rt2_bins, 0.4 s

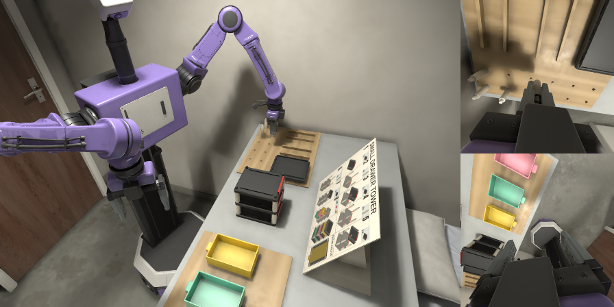R 474 -267 327, 0 0 -100, -58 -82 0, 94. L 359 481 105, 0 1 -100, 32 -95 -1, 16. Base. Camera 941 -434 821, -55 57 -62, 75 65 -7

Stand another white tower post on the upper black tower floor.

0 128 128 128 128 128 128 0 169 68 148 128 128 128 255 128 128 128
